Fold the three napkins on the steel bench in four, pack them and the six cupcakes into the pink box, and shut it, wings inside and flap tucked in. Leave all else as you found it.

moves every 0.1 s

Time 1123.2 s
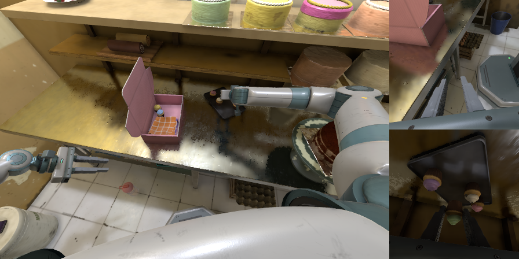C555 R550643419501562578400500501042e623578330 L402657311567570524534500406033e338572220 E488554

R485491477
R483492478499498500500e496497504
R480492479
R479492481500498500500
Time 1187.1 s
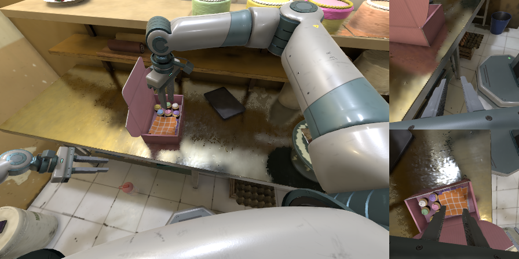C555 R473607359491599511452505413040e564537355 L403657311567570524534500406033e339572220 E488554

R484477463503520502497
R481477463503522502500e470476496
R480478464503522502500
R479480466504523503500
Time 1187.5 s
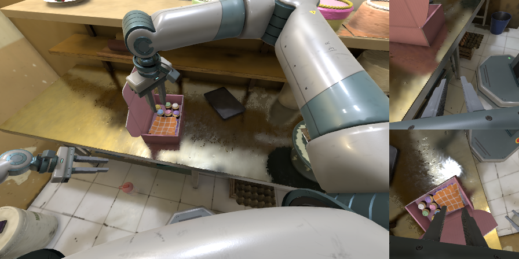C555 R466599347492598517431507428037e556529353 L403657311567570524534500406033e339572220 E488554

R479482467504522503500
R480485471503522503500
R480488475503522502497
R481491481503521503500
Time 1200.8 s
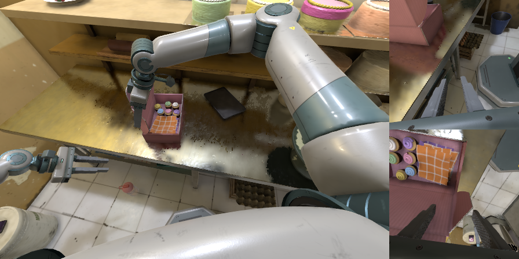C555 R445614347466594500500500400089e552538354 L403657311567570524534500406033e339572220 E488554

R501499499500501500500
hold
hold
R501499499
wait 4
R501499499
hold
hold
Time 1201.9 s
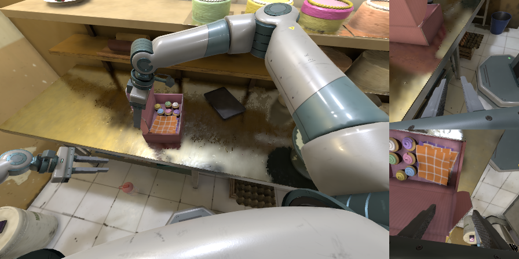C555 R444614347466594500500500400089e551538354 L403657311567570524534500406033e339572220 E488554

R501498498501503500500 L499494502501502502500
R502497497501506500500 L498489505502505504503
R503495496500509500500 L496483508503508506500
R504495495500511501500 L495480510504510507500
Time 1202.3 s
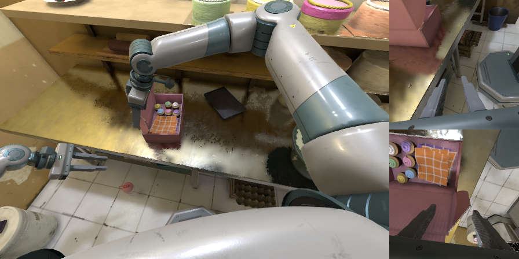C555 R445614346466594502493500400089e551537354 L402654312565573522529503404036e339572221 E488554

R504494495500513501500 L493477512504512508500
R505493494500515500500 L493475513505513508500
R505492494500516500500 L492473514505514509500
R505492494500517500500 L491472515506515510500
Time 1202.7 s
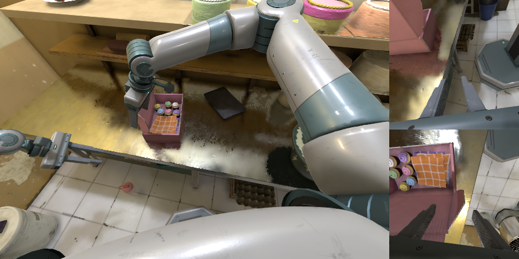C555 R446612345467594508476500403089e551534354 L399646317561578517513511401036e339571225 E488554

R505492493500517500500 L491471516506515511503
R505492493500518500503 L492471517506516511500
R504492493500518500500e491487497 L494471517506516511500
R504493493500519500500 L495472517506516511500
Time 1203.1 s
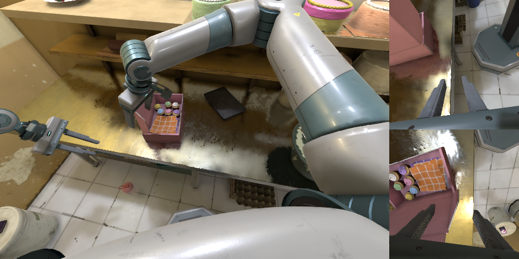C555 R447609343469594515456500410092e549530353 L396637323553584512493518402039e339571232 E488554

R504494493500519500500 L497474516506515511500
R504494493500519500500 L497476515506515511500
R503495493500518500500 L499477515506515510500
R502496493500517500497 L500478516506515510503
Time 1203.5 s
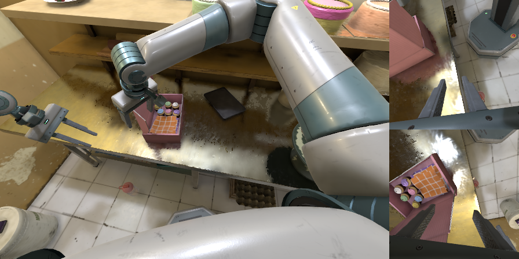C555 R448608341473594522437500422092e546527352 L394629328544589509473523407039e340571240 E488554

R501498493500516500497 L501479517506516511500
R501498493500516500497 L501479518506517512500
R500499493500516500500 L502479518506518512500
R500499492500516500497 L503479519506518512500
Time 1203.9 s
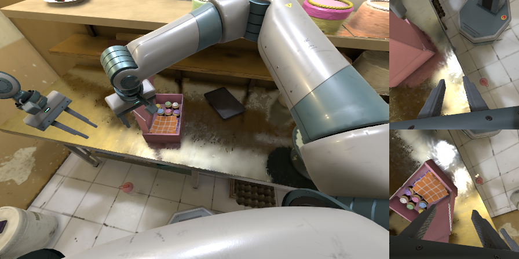C555 R448608339478594526424500436083e541525350 L394622335533594508452524416042e342571249 E488554

R498500491500516500500 L503480520507518512500
R498500491500517500496e479496494 L502480521507518513503
R498501491500518500500 L503480521508518513500
R498501491500518500496 L503480521507519513500
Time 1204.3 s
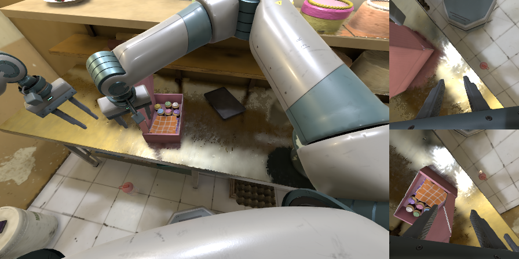C555 R447608336484594530412500452075e534523349 L395616342521597510432522430045e345569259 E488554

R498501490500517500500 L503480520507519513500
R498501491500517500496 L503481520507518513500
R497501490500517500500 L503481520507517512500e509490523
R497501491500517500497 L503482519507517512503e508489520
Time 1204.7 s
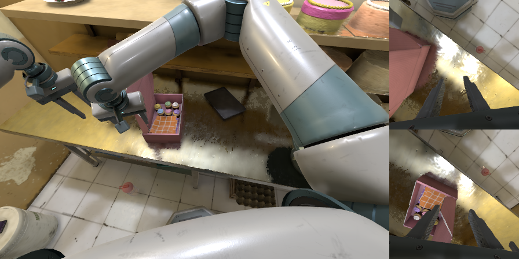C555 R445609333490594532404500471068e527523346 L395610349509599514416515448046e348567268 E488554

R497501490500515500500 L503484518506516511500
R498501491500514500496 L503485517506515510500
R498502492501513501500 L503486516506514509500
R498501493501513500496 L503487514505513509500
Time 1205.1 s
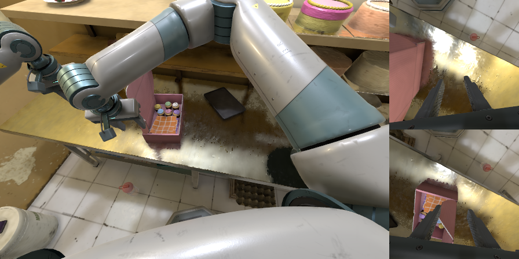C555 R444610330496594534401500488060e521524344 L396605355501598520407508465048e350564273 E488554

R498501493500511500500 L503488512505512508500
R499500494500510500497 L503489510504510507500
R499500494500508500500 L502491508503508506500
R500500496500506501500 L502493506502506505500
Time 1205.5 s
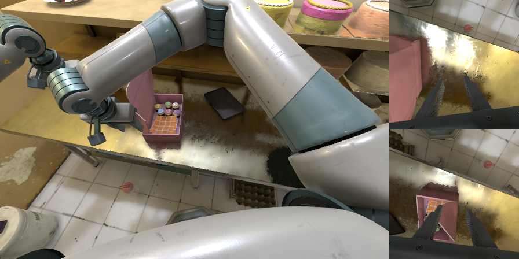C555 R443610328500594534400500499057e517524342 L396602359495597524403501476048e352562277 E488554

L502495504
L502497501501502501500
R501499499
hold
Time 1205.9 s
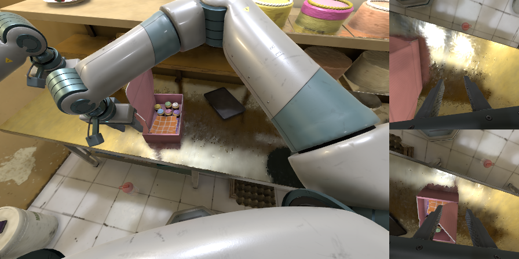C555 R443610328500594534400500501057e516525342 L396601359495597525402500479048e352561277 E488554

L501499499
hold
R502499499
B500501499
R503499498 B501503498
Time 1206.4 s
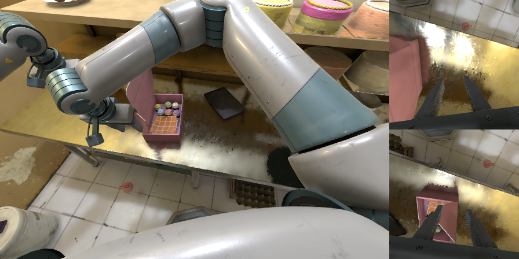C555 R443610328500594534400500501057e516525342 L396601359495597525402500479048e352561277 E488554

R503499497 B501504497
R504499497500499500500 B501505496
R505499497 B501507495
R506499496 B502508494
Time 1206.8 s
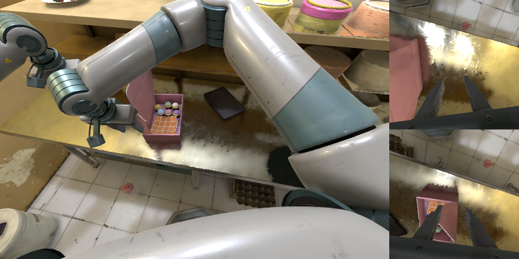C555 R444610328500594534400500500057e517524342 L396601359495597525402500479048e352561277 E488554

R506499496500498500500 B502509493
R507499496 B502510493
R508499496500498500500 B502512492
R508499494500498500500 B503513491
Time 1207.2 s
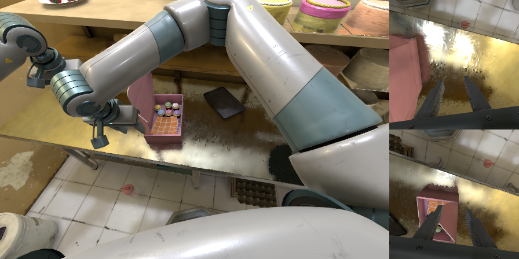C555 R446610326499594534400500498057e518524343 L396601359495597525402500479048e352561277 E488554

R509499494500498500500 B503513490
R510499494500497500500 B503514489
R511499494500497500500 B503515488
R511499493500497500500e506495501 B504516488
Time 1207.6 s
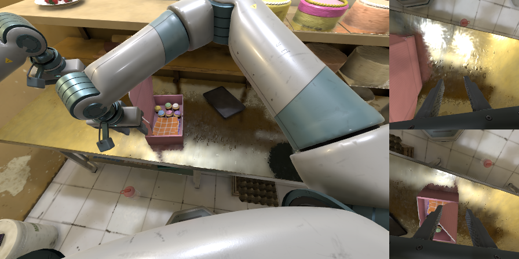C555 R449610325498594534400500495057e520524344 L396601359495597525402500479048e352561277 E488554

R511499493500497500500e506496501 B504516488
R511500494500497500500 B504517488
R512499494500497500500 B504517487
R512499494500497500500 B504517487
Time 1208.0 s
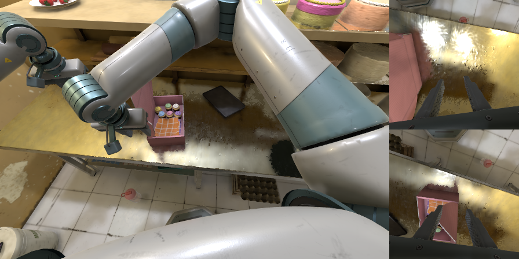C555 R452610323497594534400500492057e523522344 L396601359495597525402500479048e352561277 E488554

R512499493500497500500 B504517487
R513499494500497500500 B503518487
R512499493500497500500 B503518487
R512499494500497499500 B504518487
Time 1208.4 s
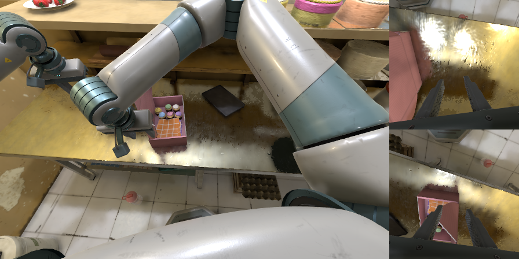C555 R456610321495594534401500488057e525522345 L396601359495597525402500479048e352561277 E488554

R512499493500497499500 B504517487
R512500495500497500500 B504517487
R512500495 B503516488
R512499495500498500500 B504516488
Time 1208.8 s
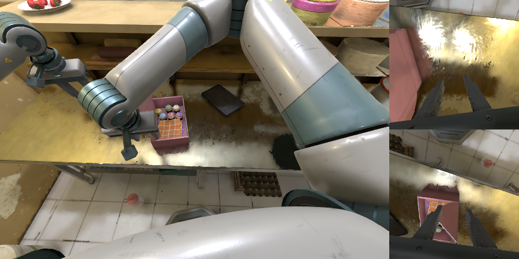C555 R460610319495594534401500485057e528521346 L396601359495597525402500479048e352561277 E488554

R511499495500498500500 B503515489
R510499495500497500500 B503514489
R509499495500497500500 B503513490
R510499495 B503512491
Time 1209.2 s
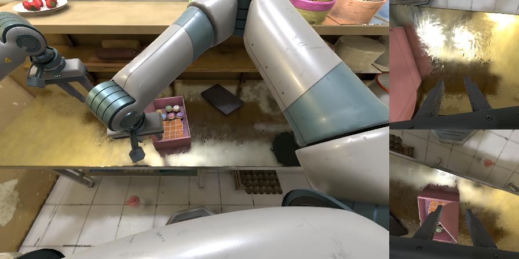C555 R463610318494594534402500482057e530521347 L396601359495597525402500479048e352561277 E488554

R509499497500498500500 B502511492
R508500497 B502510492
R508499496500498500500 B502509493
R507499497 B502508494
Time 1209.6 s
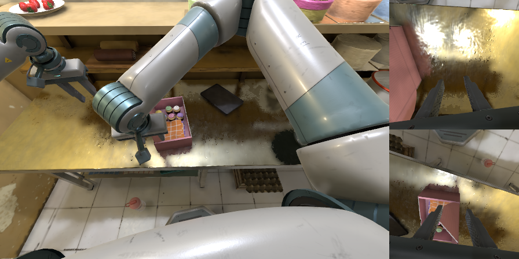C555 R465610317493594533402500480057e531521347 L396601359495597525402500479048e352561277 E488554

R505499498 B501506496
R504499498500499500500 B501505496
R504499498 B501504497
hold
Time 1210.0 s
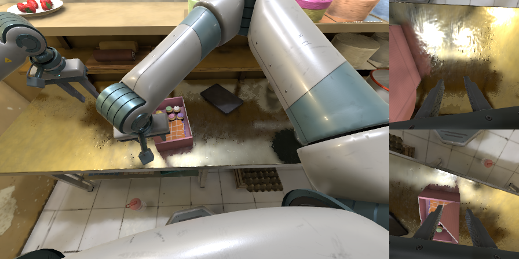C555 R466610317493594533402500478057e532521347 L396601359495597525402500479048e352561277 E488554

hold
hold
hold
R500502503
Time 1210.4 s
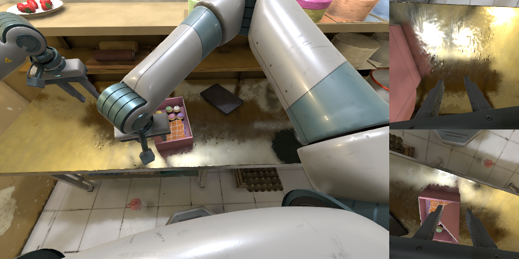C555 R467610317493594533402500478057e532521347 L396601359495597525402500479048e352561277 E488554

R499506507500500500497
R498509511
R497508513
R497505513
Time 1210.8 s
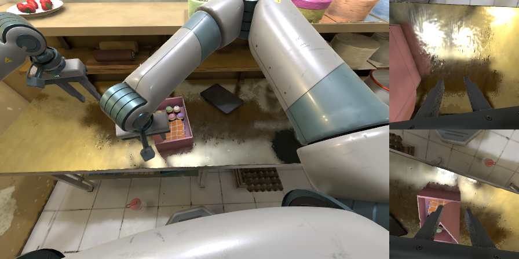C555 R466613320493594533402500478054e533523348 L396601359495597525402500479048e352561277 E488554

R497502513
R498500513
R498500513
R498500513
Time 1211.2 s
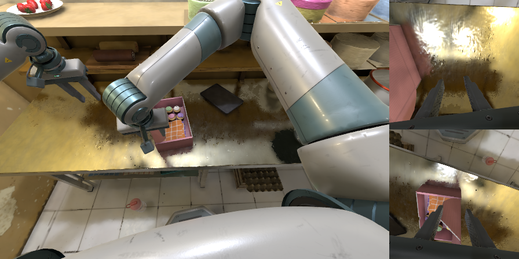C555 R464613325493594533402500478054e535524349 L396601359495597525402500479048e352561277 E488554

R498500513
R498499513
R498499513
R499499513
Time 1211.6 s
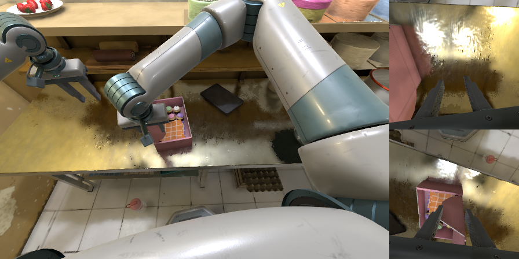C555 R463613329493594533402500478054e537525349 L396601359495597525402500479048e352561277 E488554

R499499513
R498499514
R498499514
R498499514
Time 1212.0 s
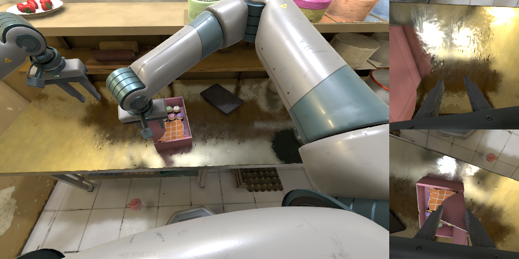C555 R462613334493594533402500478054e539525350 L396601359495597525402500479048e352561277 E488554

R498499513
R498499513
R499499513
R499499513502501501500
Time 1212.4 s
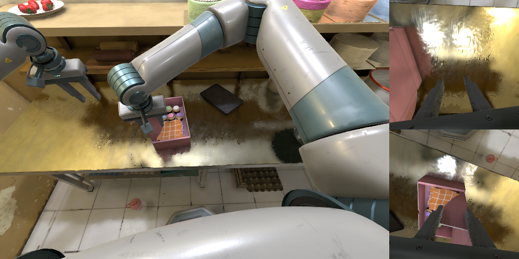C555 R461613336493595531403500476054e540526352 L396601360495597525402500479048e352561279 E488554

R500499512e500497499
hold
hold
hold
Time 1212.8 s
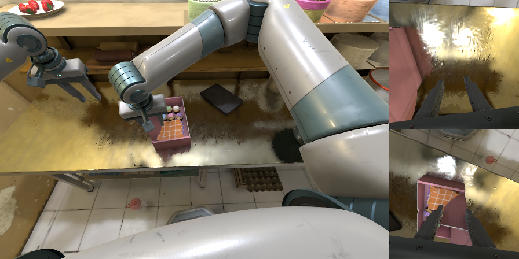C555 R461613337492595530403500474054e540526352 L396601360495597525402500479048e352562279 E488554

R501499508
R502499505
R503499500
R504499496
R504499492
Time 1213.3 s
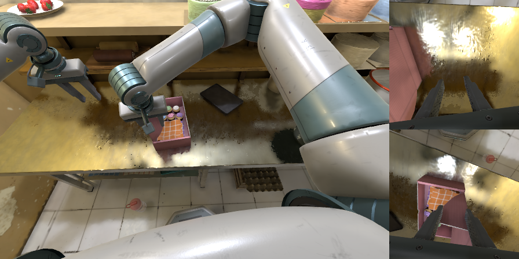C555 R462613335492595531403500476054e540525351 L396601360495597525402500479048e352561278 E488554

R504499489
R504499487
R504498488
hold
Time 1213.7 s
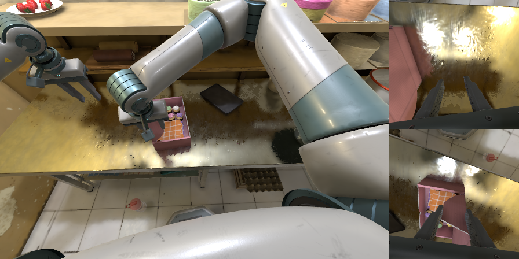C555 R463613332492594533403500477054e538525350 L396601359495597525402500479048e352561277 E488554

R502499496
hold
hold
R497500498500501500513
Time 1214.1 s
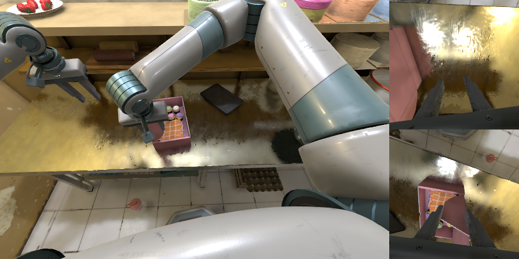C555 R463613331492594533403500478054e538525350 L396601359495597525402500479048e352561277 E488554

R494499497500502500525
R491499496
R492499497500502500500
R495499498
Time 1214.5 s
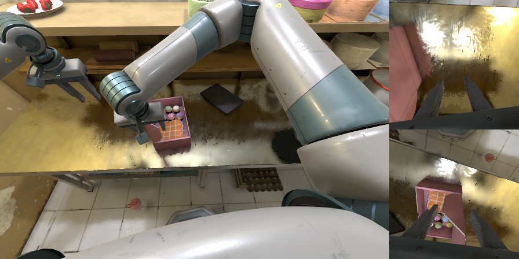C555 R460613330493594533402500479079e535525349 L396601359495597525402500479048e352561277 E488554

R498499500
R500499501
R500499503
R499499506
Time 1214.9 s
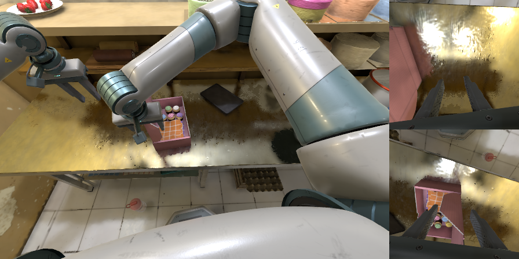C555 R459613331493594533402500480079e534525349 L396601359495597525402500479048e352561277 E488554

R498499509
R498499510
R498499510
R499499508
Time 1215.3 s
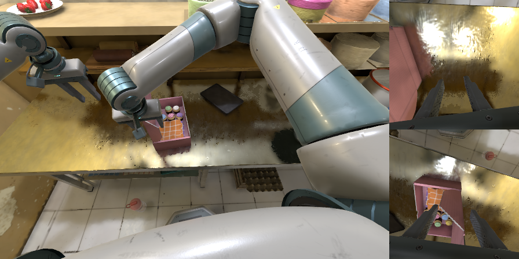C555 R458613334493594533402500480079e535526349 L396601359495597525402500479048e352561277 E488554

R499499507
hold
hold
hold
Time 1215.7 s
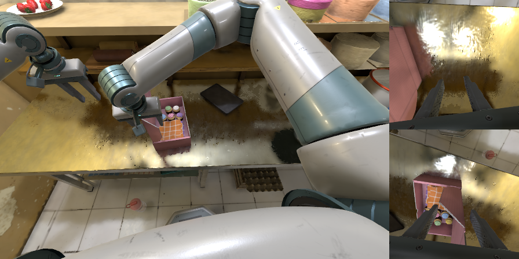C555 R458613336493594533402500480079e535526349 L396601359495597525402500479048e352561277 E488554

hold
R504498495
R506497491
R508496486e500495499
R509496483e498494498
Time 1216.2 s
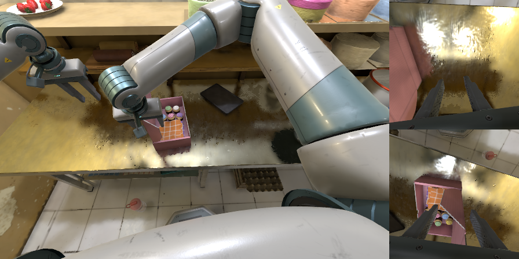C555 R459613334493594533402500480079e536525349 L396601359495597525402500479048e352561277 E488554

R508496481
R507497480
R505497480
R504497480
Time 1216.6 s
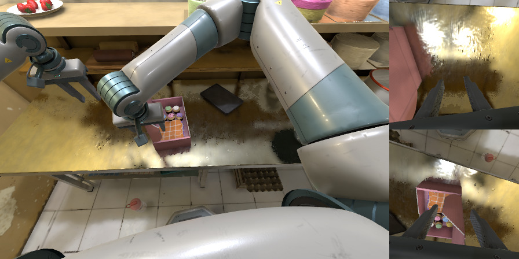C555 R461612328493594533402500480079e534523348 L396601359495597525402500479048e352561277 E488554

R504497482
R503498486500500500496
R501499490
R498501493500500500496
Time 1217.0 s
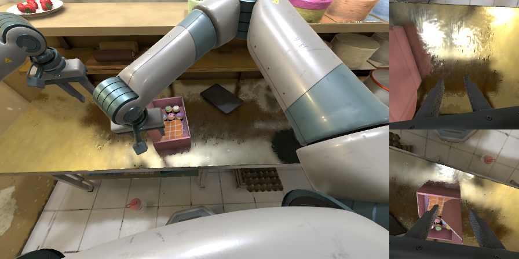C555 R462612323493594534402500480075e532523348 L396601359495597525402500479048e352561277 E488554

R495502495
R493503496500500500496
R492503497
R492503498500500500497
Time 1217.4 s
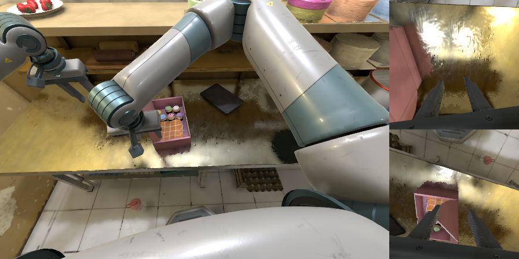C555 R459613322493594533402500480067e529524347 L396601359495597525402500479048e352561277 E488554

R493502500
R495501503
R496500507
R498500510
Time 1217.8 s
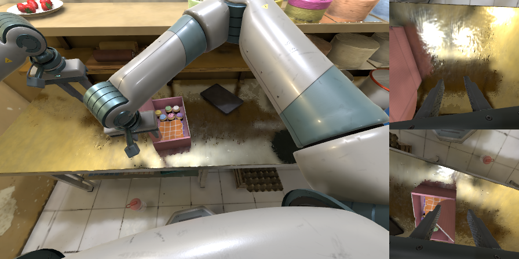C555 R457613323494594533402500480064e527525347 L396601359495597525402500479048e352561277 E488554

R500500511
R501499511
R503499511
R503499512
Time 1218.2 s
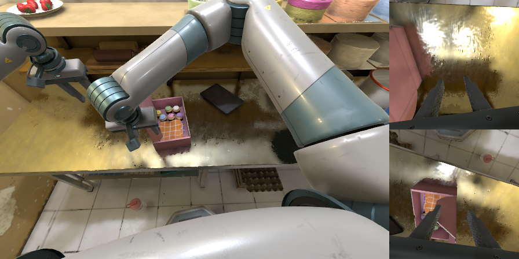C555 R457614326493594533402500480064e529525348 L396601359495597525402500479048e352561277 E488554

R503499512
R502499512
R501499511
R501499511
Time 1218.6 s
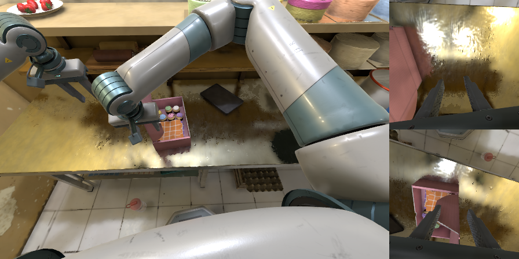C555 R457614331494594533402500480064e532526348 L396601359495597525402500479048e352561277 E488554

R501499510
R501499511e505499501
R501499510
R501499509
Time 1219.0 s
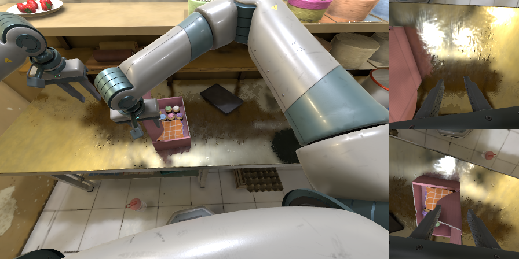C555 R457613334494594533402500480064e534525349 L396601359495597525402500479048e352561277 E488554

hold
hold
hold
hold
R501499502501500500496
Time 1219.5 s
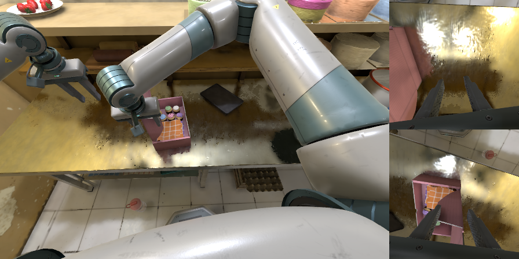C555 R457613336494594533402500480064e534525349 L396601359495597525402500479048e352561277 E488554

R502499504
R502499507500500500496
R502499507
R501499507500500501496
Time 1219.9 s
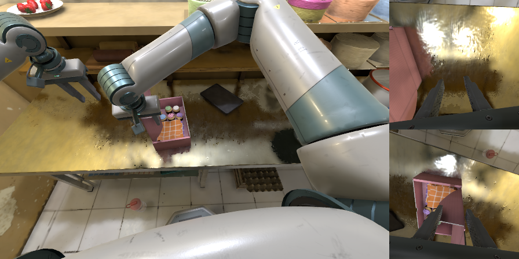C555 R457613338494594533402500481056e535525349 L396601359495597525402500479048e352561277 E488554

R500499506
R499499506501500500496
R498499506
R498499506500500500496
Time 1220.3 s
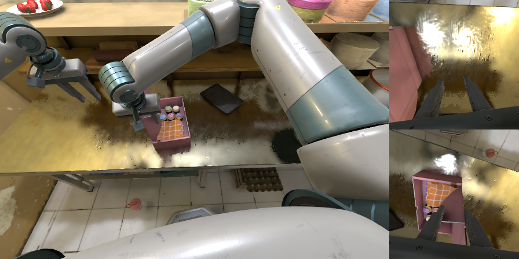C555 R456613340494594534402500481048e535526349 L396601359495597525402500479048e352561277 E488554

R498499506
R498499505500500501496
R499499505
R498499504501500500496
